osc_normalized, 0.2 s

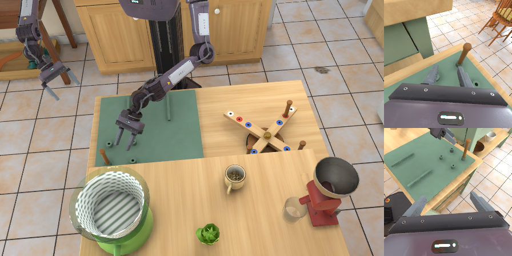R 528 -274 189, 31 64 -71, 92 -38 6, 110. L 711 42 114, 74 -23 -63, -30 -96 0, 47. Camera 1347 530 1268, -55 -16 -82, -23 97 -3

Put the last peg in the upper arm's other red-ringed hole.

[0.000, 0.000, 0.000, 0.000, 0.000, 0.000, -1.00, 0.036, -0.169, -0.015, 0.006, 0.001, -0.081, 0.14]
